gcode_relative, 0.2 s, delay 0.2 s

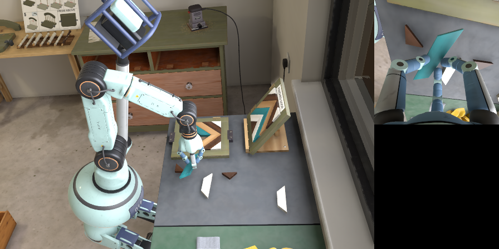R 309 69 71, -1 -2 -100, 100 -9 -1, 22, tips 0 -24 147, 13 10 145, -13 10 144. Base. Camera 767 -947 1226, -31 69 -65, 94 32 -11

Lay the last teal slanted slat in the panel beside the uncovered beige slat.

G91 G1 X-13.8 Y49.5 Z-4.5 A-0.1 B-0.1 C-8.0 S7.2
